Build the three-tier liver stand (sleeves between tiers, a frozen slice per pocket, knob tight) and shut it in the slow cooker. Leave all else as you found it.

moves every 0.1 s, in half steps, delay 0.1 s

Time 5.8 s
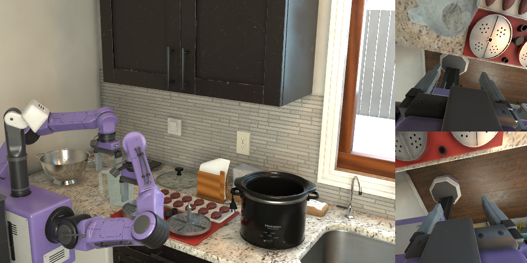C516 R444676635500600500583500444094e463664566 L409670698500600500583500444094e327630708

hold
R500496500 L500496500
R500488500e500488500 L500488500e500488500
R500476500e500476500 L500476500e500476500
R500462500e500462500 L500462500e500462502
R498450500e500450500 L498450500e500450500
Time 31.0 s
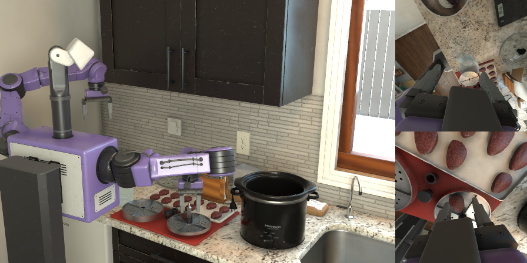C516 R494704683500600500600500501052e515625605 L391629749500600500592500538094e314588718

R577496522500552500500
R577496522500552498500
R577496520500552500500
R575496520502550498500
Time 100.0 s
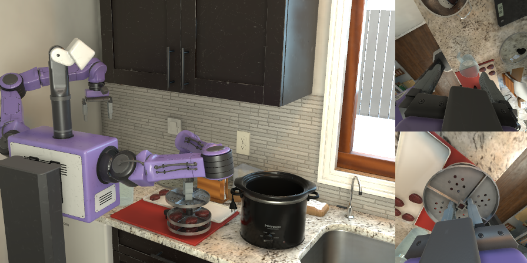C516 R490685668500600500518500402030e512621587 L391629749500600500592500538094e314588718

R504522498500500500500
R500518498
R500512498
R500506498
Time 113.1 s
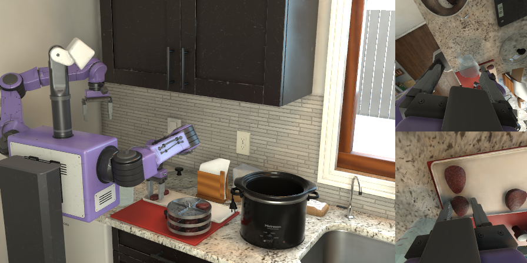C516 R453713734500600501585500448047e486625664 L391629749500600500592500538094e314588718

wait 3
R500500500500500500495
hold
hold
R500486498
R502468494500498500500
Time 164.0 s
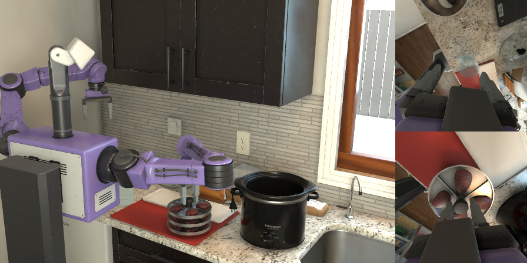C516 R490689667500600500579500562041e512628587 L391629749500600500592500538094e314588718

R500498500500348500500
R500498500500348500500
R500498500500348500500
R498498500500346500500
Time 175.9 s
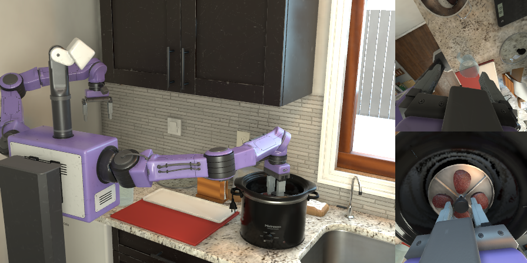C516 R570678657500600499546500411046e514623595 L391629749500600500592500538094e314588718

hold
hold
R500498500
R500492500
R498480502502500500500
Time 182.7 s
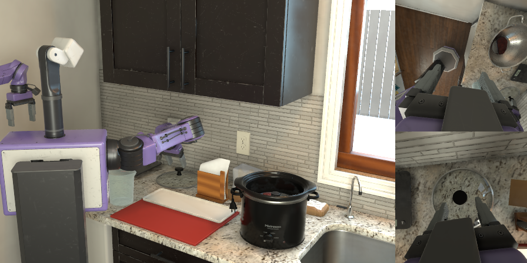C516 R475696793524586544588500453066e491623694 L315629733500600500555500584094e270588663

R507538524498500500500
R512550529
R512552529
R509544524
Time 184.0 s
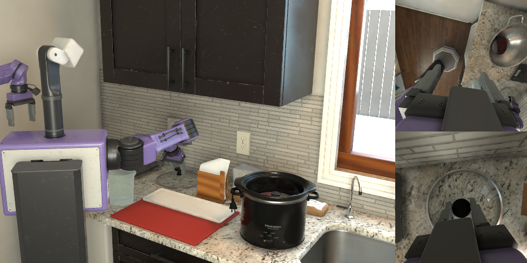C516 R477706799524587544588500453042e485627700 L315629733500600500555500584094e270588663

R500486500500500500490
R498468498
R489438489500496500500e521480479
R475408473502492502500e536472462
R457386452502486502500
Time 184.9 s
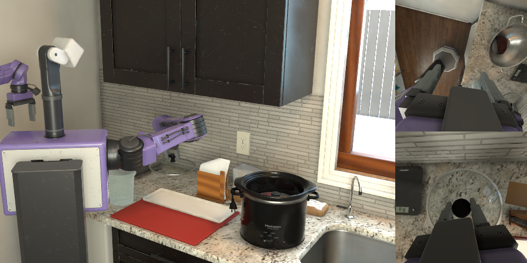C516 R468681787518587546593500464042e496619688 L315629733500600500555500584094e270588663

R431398401502476500500
R433400397502476500500
R434400393500476500500e533504442
R440398393500478500500
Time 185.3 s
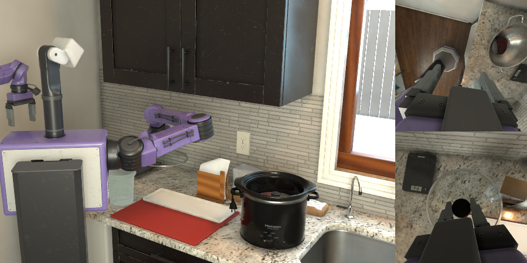C516 R457666771512587548597500476042e502618678 L315629733500600500555500584094e270588663

R445396397500478500500
R455392408500478500500
R464394422500480500500
R477410443500484500500
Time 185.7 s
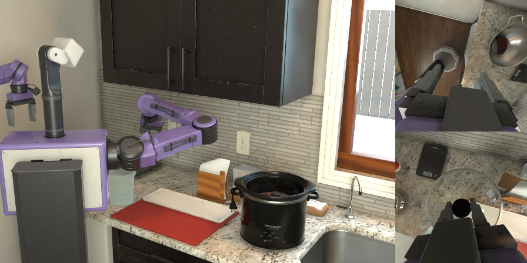C516 R450650756506587549599500487042e505618671 L315629733500600500555500584094e270588663

R486432461502488500500
R493458478
R497476490
hold
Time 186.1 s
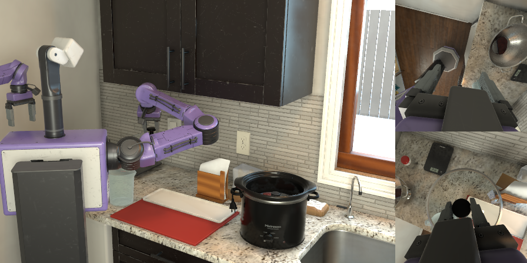C516 R448642752503587550600500492042e505617669 L315629733500600500555500584094e270588663

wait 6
R498496498
hold
hold
B500500497
B498500490
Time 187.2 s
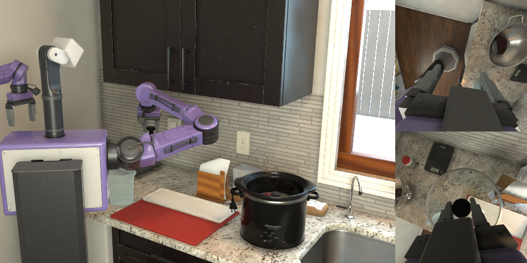C516 R448641752503587550600500493042e506617669 L315629733500600500555500584094e270588663

B496500478
R504496496 B494500465
L504498496 B492500454
R506496494 L506498498 B490500445
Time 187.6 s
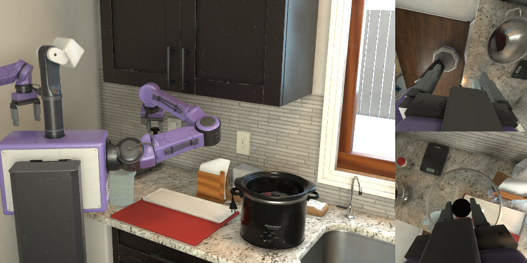C516 R457641745507587549599500485042e510617655 L323629736500600500560500580094e275588671

B489501437
B488501429
R500496496 B487501424
B486501421
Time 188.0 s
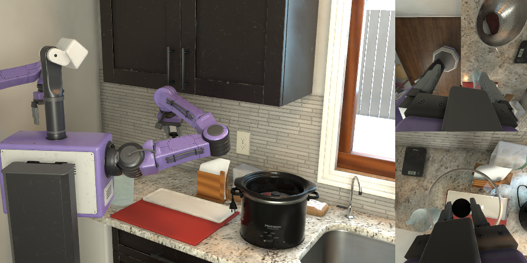C516 R480641723516587547594500467042e514617624 L347629739500600500574500567094e287588686

L500498496 B486501419
B486501419
B486501420
B487501424
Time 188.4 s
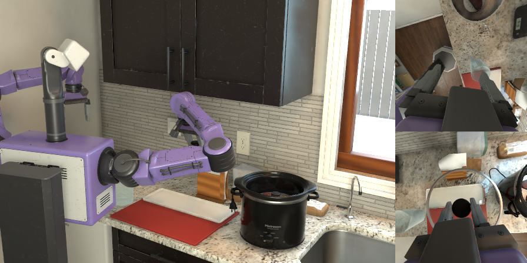C516 R502641690527587542584500446042e512617586 L377629737500600500588500548094e306588700

B488501429
B489501437
B490501445
B492501455
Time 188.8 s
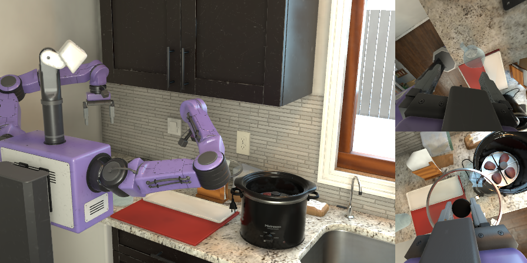C516 R514641659535587536571501430042e503617557 L400629731500600500596500529094e323588708

R496496502 L496500502 B494501465
R496496504 B496500477
L494500504 B498500488
R496496506
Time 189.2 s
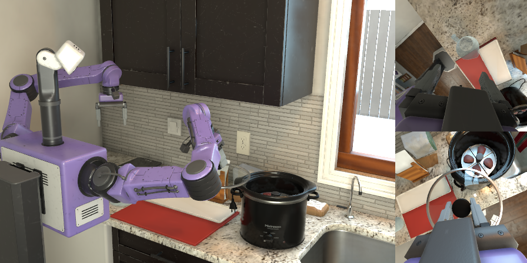C516 R517641644538587533565501424042e498617546 L411629726500600500598500520094e329588710

hold
hold
hold
hold
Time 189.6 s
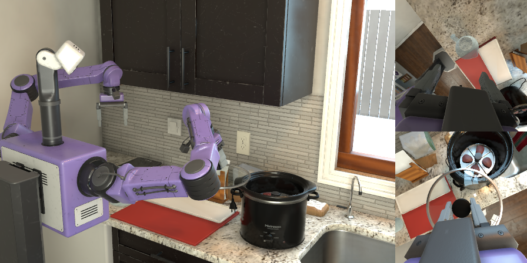C516 R517641645538587532564500424042e498617546 L410629726500600500598500520094e329588710

R508498500
R520500501500502500500
R542504506500504500500
R567506509500508500500
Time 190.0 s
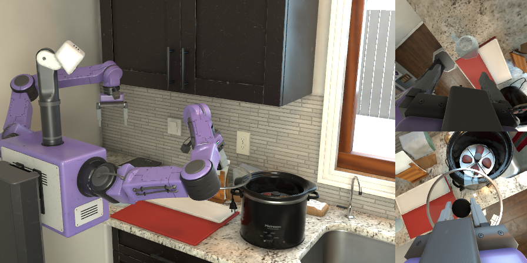C516 R519641645538587532564500423042e498617547 L410629726500600500598500520094e329588710

R591512511500510498500
R609514514500512498500
R621516516500512498500
R623514516500512500500
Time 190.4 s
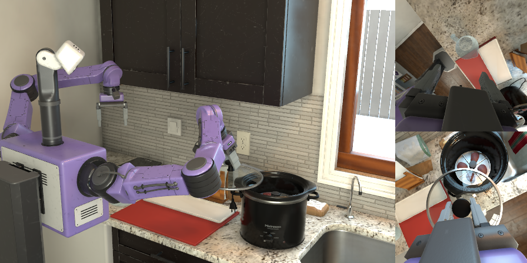C516 R533644647540587530560500420042e500616550 L410629726500600500598500520094e329588710

R615514514500512500500
R601510511500512498500
R577506508
R552502505500506498500
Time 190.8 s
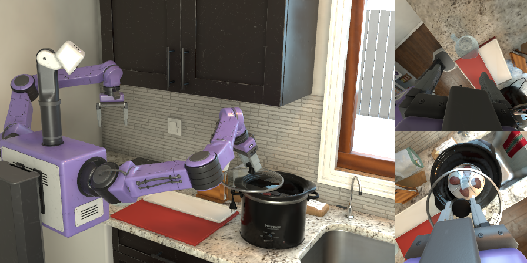C516 R551647650541587527555500416042e501613557 L411629726500600500598500520094e329588710

R528500503
hold
hold
hold
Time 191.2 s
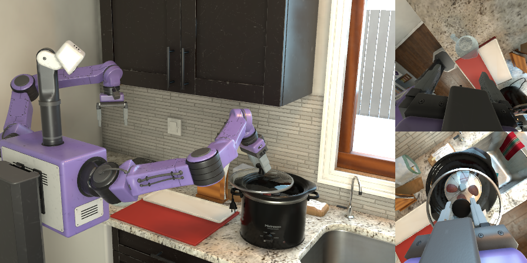C516 R556647650542587526553500415042e502613559 L411629726500600500598500520094e329588710

hold
R504496504
R514496509
R535498520e508498534
R554500531
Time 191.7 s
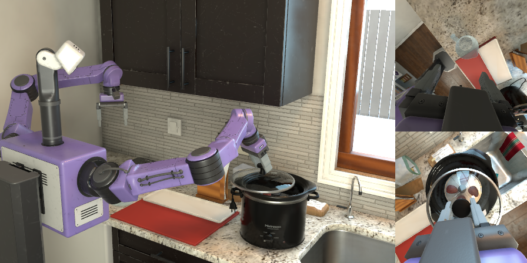C516 R559648651542587526553500415042e502612561 L410629726500600500598500520094e329588710

R564502539
R566504539
R552510531502500498500
R535516520
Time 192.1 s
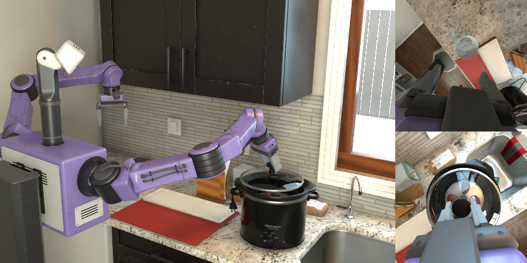C516 R569649658542587526553500415042e503611571 L411629726500600500598500520094e329587710

R516522509
R506526504
R500526500
R498524498
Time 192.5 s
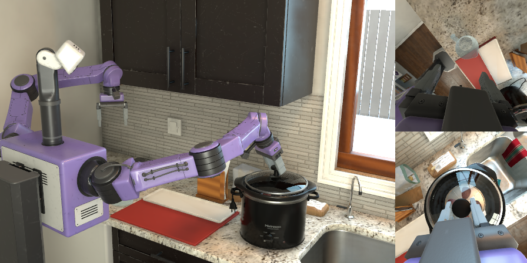C516 R571654659542586527553500415042e504613573 L410629726500600500598500520094e329587710

R498516498
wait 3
R502510500498500502516
R502506500
hold
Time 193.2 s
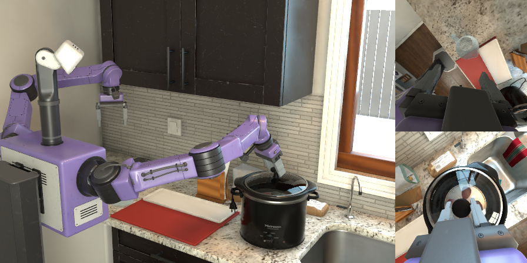C516 R571654659543586528553500415042e504613572 L410629726500600500598500520094e329587710

hold
hold
hold
R498500498
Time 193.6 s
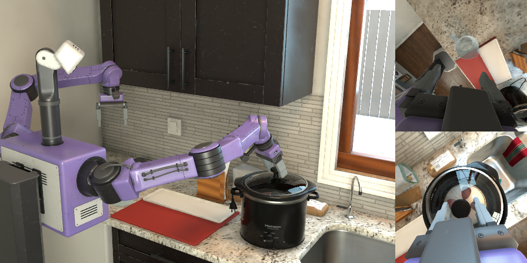C516 R571655659542587527553500415058e504613573 L410629726500600500598500520094e329587710

hold
hold
hold
hold
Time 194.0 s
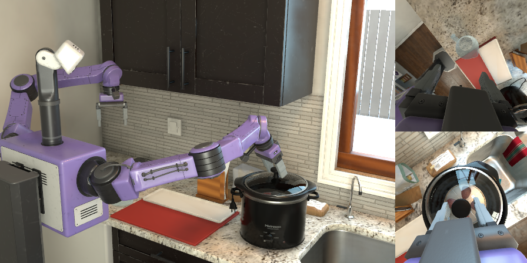C516 R571655659542587527553500415058e504613573 L410629726500600500598500520094e329587710

hold
hold
hold
R498500500500500500480
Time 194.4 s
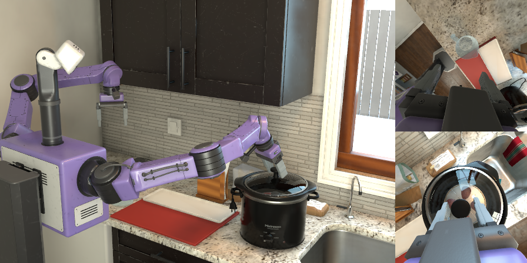C516 R571655659542587527553500415058e504613573 L410629726500600500598500520094e329587710

R500500500
hold
hold
R500494500500500498495
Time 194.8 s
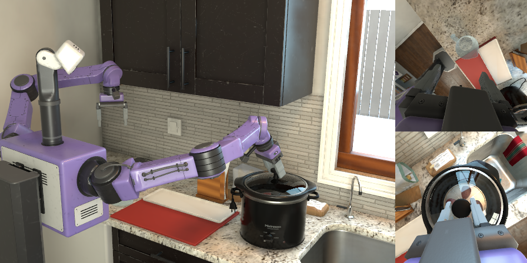C516 R571656659542587527553500415043e504613573 L410629726500600500598500520094e329587710

hold
hold
R496496498
R492496498
R490498497
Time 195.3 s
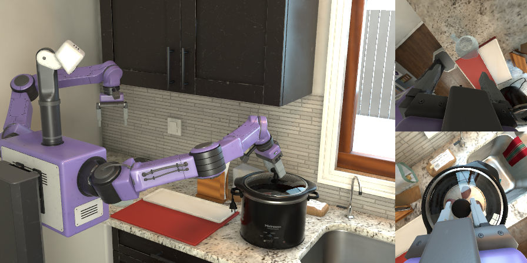C516 R571656659542587526553500415043e504613573 L410629726500600500598500520094e329587710

R490500497502500500500
R492502496
R494504498
hold
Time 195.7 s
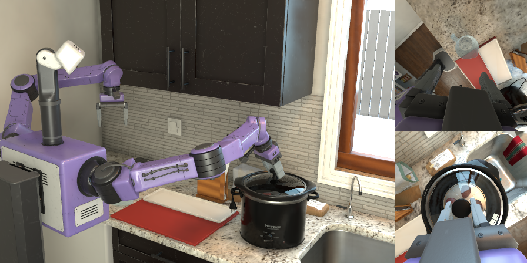C516 R570656658542587527553500415043e504613571 L410629726500600500598500520094e329587710

hold
hold
hold
R498500500502502502515
hold
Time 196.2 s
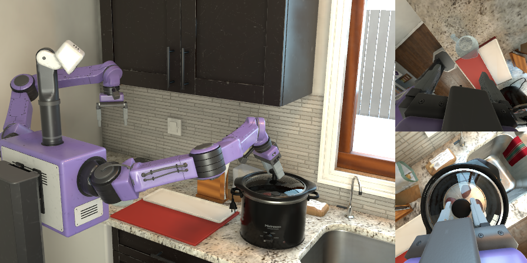C516 R570656658543586527554499416043e504613571 L410629726500600500598500520094e329587710

hold
R500500500500500500500
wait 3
R496494498
R490482495
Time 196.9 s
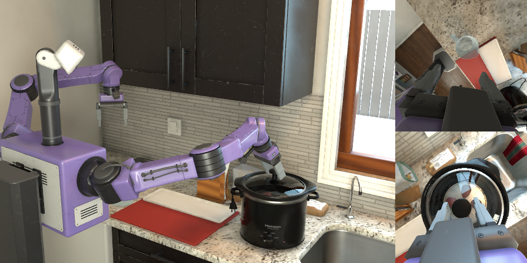C516 R570657658543586527553500415058e504613571 L410629726500600500598500520094e329587710

R477464485
R459444474e494494462
R436440461e491498442
R415446448e488506427
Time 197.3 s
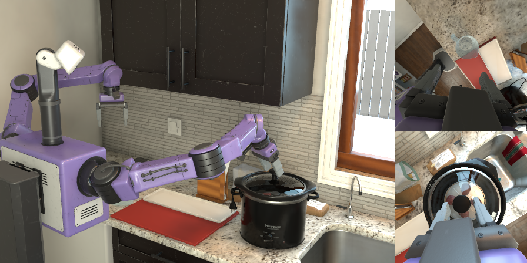C516 R566651656543586527553500415058e503612566 L410629726500600500598500520094e329588710

R403460441e486516419
R399470439
R411478449
R432484461
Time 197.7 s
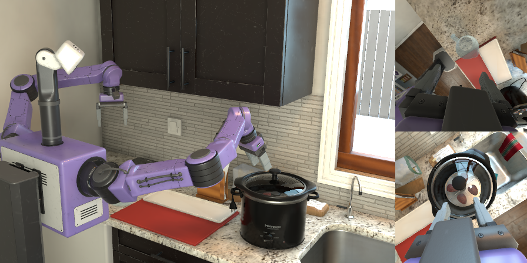C516 R551644647543586527553500415058e501615553 L410629726500600500598500520094e329588710

R457492476
R477496487
hold
hold
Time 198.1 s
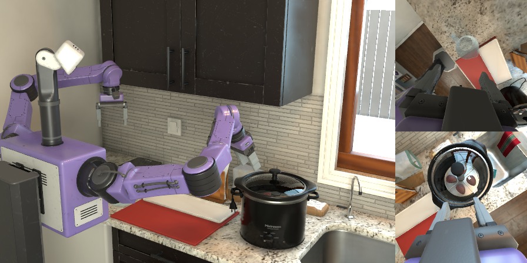C516 R544643643543586527553500415058e500616550 L410629726500600500598500520094e329588710

hold
hold
hold
hold
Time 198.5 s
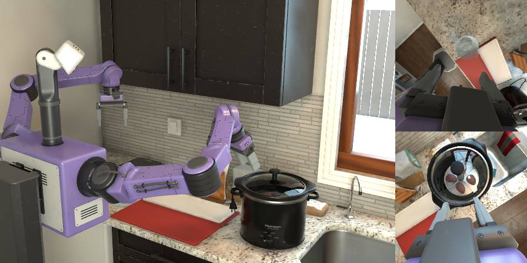C516 R544643643543586527553500415058e500616550 L410629726500600500598500520094e329588710

hold
hold
hold
hold
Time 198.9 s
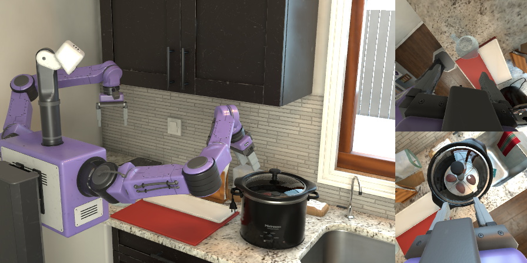C516 R544643643543586527553500415058e500616550 L410629726500600500598500520094e329588710

done
